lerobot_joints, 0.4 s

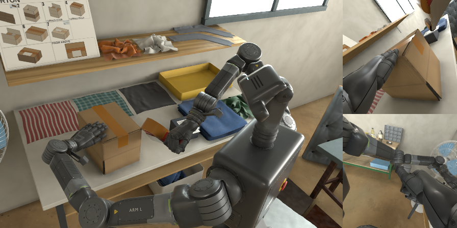R joints 120 34 -111 136 97 -14 42, 227 66 1078, -36 37 -85, 41 89 22, 0, tips 66 94 80, 22 41 72, 5 37 68, -12 37 69, -29 51 81. L joints 59 33 -44 57 114 -69 -73, 598 164 934, 11 -46 -88, -23 85 -47, 29, tips 51 -105 74, 27 -145 95, 5 -153 102, -18 -148 94, -40 -124 84. Torso joints 304. Base. Camera -155 684 1805, 47 -65 -60, -76 -64 10
{"right_j1.pos": 120.1, "right_j2.pos": 34.0, "right_j3.pos": -111.2, "right_j4.pos": 135.7, "right_j5.pos": 97.2, "right_j6.pos": -14.3, "right_j7.pos": 41.9, "right_grip.pos": 0, "right_thumb_x.pos": 66.4, "right_thumb_y.pos": 94.4, "right_thumb_z.pos": 79.6, "right_index_x.pos": 21.8, "right_index_y.pos": 40.7, "right_index_z.pos": 71.6, "right_middle_x.pos": 4.8, "right_middle_y.pos": 37.4, "right_middle_z.pos": 68.4, "right_ring_x.pos": -11.7, "right_ring_y.pos": 36.9, "right_ring_z.pos": 69.4, "right_little_x.pos": -29.4, "right_little_y.pos": 51.2, "right_little_z.pos": 81.5, "left_j1.pos": 59.0, "left_j2.pos": 32.8, "left_j3.pos": -43.7, "left_j4.pos": 57.0, "left_j5.pos": 113.7, "left_j6.pos": -69.3, "left_j7.pos": -73.2, "left_grip.pos": 31, "left_thumb_x.pos": 51.1, "left_thumb_y.pos": -105.0, "left_thumb_z.pos": 74.4, "left_index_x.pos": 26.5, "left_index_y.pos": -145.1, "left_index_z.pos": 95.3, "left_middle_x.pos": 5.1, "left_middle_y.pos": -153.4, "left_middle_z.pos": 102.0, "left_ring_x.pos": -17.6, "left_ring_y.pos": -147.8, "left_ring_z.pos": 94.2, "left_little_x.pos": -40.2, "left_little_y.pos": -124.4, "left_little_z.pos": 83.6, "t1.pos": 303.8, "forward.pos": 0.0, "left.pos": 0.0, "turn_left.pos": 0.0}

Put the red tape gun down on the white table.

{"right_j1.pos": 123.3, "right_j2.pos": 29.0, "right_j3.pos": -119.7, "right_j4.pos": 138.8, "right_j5.pos": 86.9, "right_j6.pos": -21.5, "right_j7.pos": 45.5, "right_grip.pos": 0, "right_thumb_x.pos": 65.2, "right_thumb_y.pos": 95.8, "right_thumb_z.pos": 79.6, "right_index_x.pos": 22.0, "right_index_y.pos": 41.2, "right_index_z.pos": 68.6, "right_middle_x.pos": 4.8, "right_middle_y.pos": 40.7, "right_middle_z.pos": 63.0, "right_ring_x.pos": -11.3, "right_ring_y.pos": 39.0, "right_ring_z.pos": 64.4, "right_little_x.pos": -29.2, "right_little_y.pos": 50.9, "right_little_z.pos": 80.7, "left_j1.pos": 59.0, "left_j2.pos": 32.7, "left_j3.pos": -44.0, "left_j4.pos": 57.0, "left_j5.pos": 113.1, "left_j6.pos": -69.1, "left_j7.pos": -73.3, "left_grip.pos": 29, "left_thumb_x.pos": 51.0, "left_thumb_y.pos": -104.8, "left_thumb_z.pos": 75.4, "left_index_x.pos": 26.5, "left_index_y.pos": -145.2, "left_index_z.pos": 95.5, "left_middle_x.pos": 3.8, "left_middle_y.pos": -150.6, "left_middle_z.pos": 105.0, "left_ring_x.pos": -17.7, "left_ring_y.pos": -147.9, "left_ring_z.pos": 94.3, "left_little_x.pos": -40.2, "left_little_y.pos": -124.5, "left_little_z.pos": 83.7, "t1.pos": 303.1, "forward.pos": 0.0, "left.pos": 0.0, "turn_left.pos": 0.0}
